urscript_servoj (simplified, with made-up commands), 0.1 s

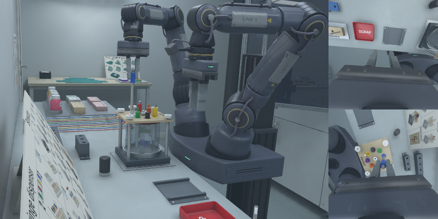R joints -33 14 4 91 -9 78 -40, 376 -25 319, 4 20 -98, 98 -18 0, 15. L joints -43 -15 -40 105 -29 88 5, 309 341 280, 0 0 -100, 0 -100 0, 34. Torso joints 527. Base. Camera 722 1091 432, -38 -90 -19, -92 38 5
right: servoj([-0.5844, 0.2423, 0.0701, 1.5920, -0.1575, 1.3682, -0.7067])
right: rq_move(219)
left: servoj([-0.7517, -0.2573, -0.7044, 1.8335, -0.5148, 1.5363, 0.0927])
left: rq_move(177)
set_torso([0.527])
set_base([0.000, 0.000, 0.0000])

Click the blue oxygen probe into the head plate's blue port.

right: servoj([-0.5777, 0.2419, 0.0688, 1.6222, -0.1577, 1.3370, -0.7115])
right: rq_move(254)
set_base([0.000, 0.000, 0.0001])
